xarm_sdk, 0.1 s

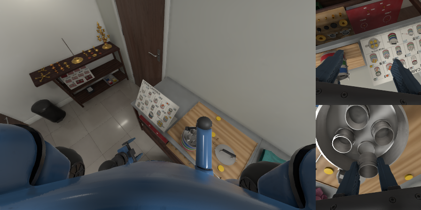R 356 -283 187, 4 -24 -97, 99 16 0, 36. L 233 147 240, 59 -32 -74, 76 52 38, 94. Base. Camera 99 5 940, 55 4 -84, 7 -100 0
right.set_servo_cartesian([355.9, -282.9, 187.4, 179.9, 13.9, 99.0])
right.set_gripper_position(326)
left.set_servo_cartesian([232.6, 147.5, 240.5, 152.7, 33.5, 108.3])
left.set_gripper_position(850)
base.move(0.0, 0.0, 0.0)

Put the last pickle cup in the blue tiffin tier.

right.set_servo_cartesian([353.9, -282.0, 172.2, 180.0, 13.7, 98.9])
right.set_gripper_position(243)
left.set_servo_cartesian([233.3, 147.0, 240.2, 152.7, 33.5, 108.3])
